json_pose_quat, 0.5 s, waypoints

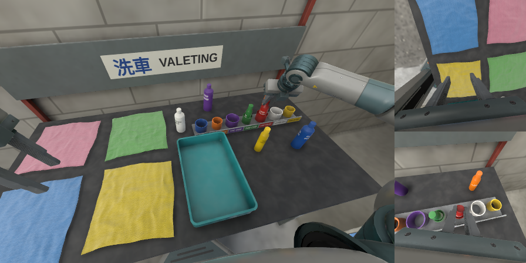R 640 -471 124, 48 -15 -86, -30 -95 0, 21. L 373 309 228, 0 -14 -99, 100 1 0, 61. Base. Head -12 48. Camera 131 -17 574, 65 -14 -74, -21 -98 0
{"right": {"position": [0.640, -0.471, 0.124], "rotation": [0.038, 0.954, -0.148, 0.257], "gripper": 0.021}, "left": {"position": [0.373, 0.309, 0.228], "rotation": [0.051, 0.703, 0.707, -0.050], "gripper": 0.061}, "base": [0.000, 0.000, 0.000], "head": [-0.209, 0.837]}

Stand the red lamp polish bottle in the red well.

{"right": {"position": [0.640, -0.471, 0.110], "gripper": 0.015}}
